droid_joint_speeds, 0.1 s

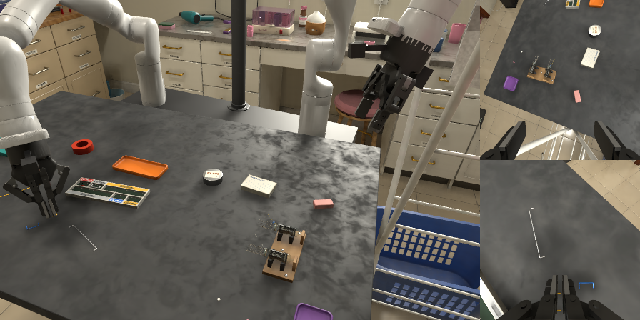R joints 7 60 -18 55 -1 49 44, 757 -64 41, 23 35 -91, 84 -54 0, 6. L joints -26 15 20 96 -30 72 125, 454 515 242, 30 -26 -92, -91 -37 -19, 85. Camera 1084 545 536, -75 -35 -56, -43 90 1

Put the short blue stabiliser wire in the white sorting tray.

[-0.04, 0.13, 0.00, -0.24, 0.00, 0.13, 0.07, 0.91, 0.00, 0.00, 0.00, 0.00, 0.00, 0.00, -0.01, 0.00]
